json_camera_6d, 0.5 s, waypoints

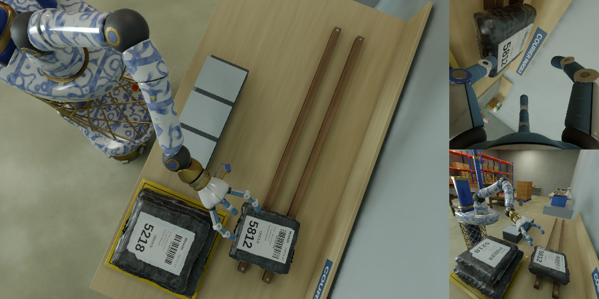R 44 193 951, 68 68 28, 27 13 -95, 99, tips 0 -58 146, 50 29 147, -50 29 147. Base. Camera 1962, 1 -12 -99
{"arm": {"position": [0.044, 0.193, 0.951], "rotation": [0.685, -0.721, 0.099, 0.271, 0.127, -0.954], "gripper": 0.099, "thumb": [0.000, -0.058, 0.146], "index": [0.050, 0.029, 0.147], "middle": [-0.050, 0.029, 0.147]}, "base": [0.000, 0.000, 0.000]}

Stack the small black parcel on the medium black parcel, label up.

{"arm": {"position": [0.051, 0.210, 1.029], "rotation": [0.687, -0.720, 0.099, 0.231, 0.087, -0.969], "gripper": 0.100, "thumb": [0.000, -0.058, 0.146], "index": [0.050, 0.029, 0.147], "middle": [-0.050, 0.029, 0.147]}, "base": [0.000, 0.000, 0.000]}
